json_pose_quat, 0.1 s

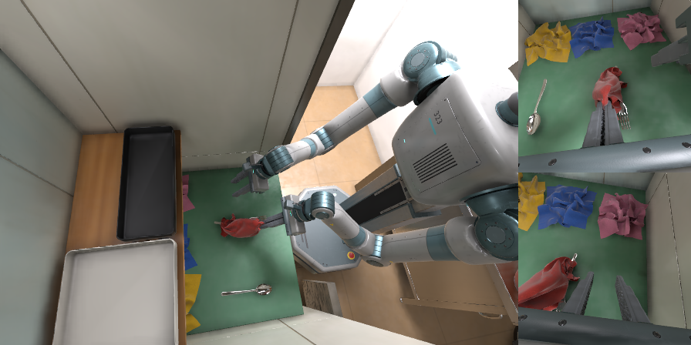R 634 -73 931, 50 0 -86, 0 -100 0, 44. L 547 77 921, 61 0 -79, 0 -100 0, 3. Base. Camera 696 257 1850, -16 -38 -91, -98 13 12
{"right": {"position": [0.634, -0.073, 0.931], "rotation": [0.002, -0.965, 0.000, -0.261], "gripper": 0.044}, "left": {"position": [0.547, 0.077, 0.921], "rotation": [0.002, 0.947, 0.003, 0.321], "gripper": 0.003}, "base": [0.000, 0.000, 0.000]}

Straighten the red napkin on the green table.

{"right": {"position": [0.634, -0.074, 0.931]}, "left": {"position": [0.551, 0.092, 0.935], "rotation": [0.000, 0.942, 0.002, 0.334]}}
